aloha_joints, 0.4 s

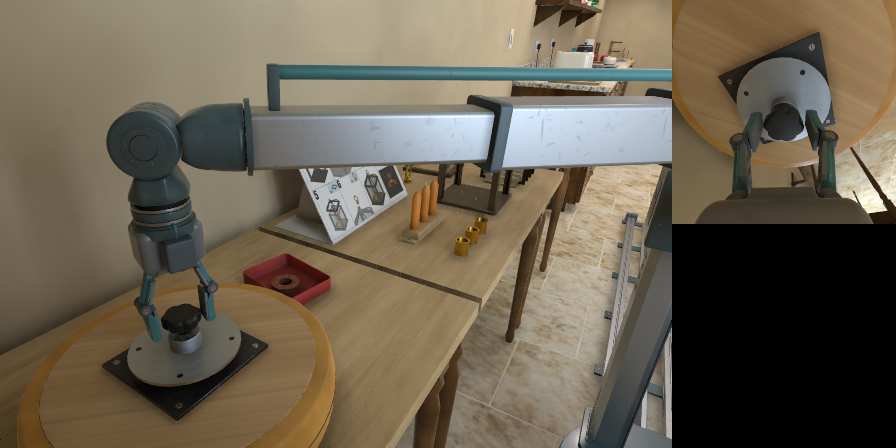R joints 45 91 254 255 0 -91 -116, 737 -681 934, 0 0 -100, -95 32 0, 55. Torso joints 651. Base. Camera 1007 -271 1270, -76 -50 -41, -55 83 0
[0.781, 1.592, 0.254, 0.255, 0.001, -1.597, -2.021, 0.57, 0.651, 0.000, 0.000, 0.000]

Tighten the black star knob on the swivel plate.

[0.781, 1.592, 0.254, 0.255, 0.000, -1.597, -2.253, 0.35, 0.651, 0.000, 0.000, 0.000]
